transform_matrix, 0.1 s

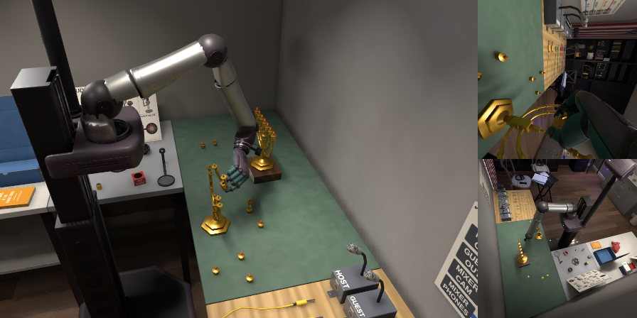R 413 -45 184, -75 -21 -62, 26 -97 1, 8, tips 16 30 124, 15 63 125, 7 45 63, -10 43 56, -22 42 51. Base. Camera 205 -1037 1024, 20 79 -58, 97 -24 0
matrix: 0.603 0.258 -0.755 0.413 0.156 -0.966 -0.206 -0.045 -0.782 0.007 -0.623 0.184; gripper: 0.008; thumb: 0.016 0.030 0.124; index: 0.015 0.063 0.125; middle: 0.007 0.045 0.063; ring: -0.010 0.043 0.056; little: -0.022 0.042 0.051
base: 0.000 0.000 0.000

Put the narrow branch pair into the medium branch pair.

matrix: 0.496 0.114 -0.861 0.393 0.052 -0.993 -0.102 -0.045 -0.867 0.006 -0.499 0.181; gripper: 0.000; thumb: 0.018 0.062 0.110; index: 0.021 0.033 0.111; middle: 0.007 0.044 0.064; ring: -0.010 0.042 0.056; little: -0.021 0.041 0.051
